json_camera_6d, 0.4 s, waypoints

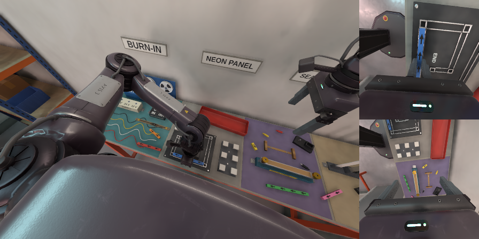R 359 -13 367, 0 54 84, 35 -79 50, 110. L 43 195 602, 0 55 84, 32 -79 52, 11. Base. Camera 1473, 0 -54 -84
{"right": {"position": [0.359, -0.013, 0.367], "rotation": [-0.938, -0.292, 0.189, 0.348, -0.790, 0.505], "gripper": 0.110}, "left": {"position": [0.043, 0.195, 0.602], "rotation": [-0.946, -0.270, 0.179, 0.324, -0.793, 0.515], "gripper": 0.011}, "base": [0.000, 0.000, 0.000]}

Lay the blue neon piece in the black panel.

{"right": {"position": [0.359, -0.013, 0.367], "rotation": [-0.938, -0.291, 0.190, 0.348, -0.790, 0.505], "gripper": 0.110}, "left": {"position": [0.044, 0.202, 0.611], "rotation": [-0.945, -0.252, 0.209, 0.325, -0.799, 0.507], "gripper": 0.009}, "base": [0.000, 0.000, 0.000]}
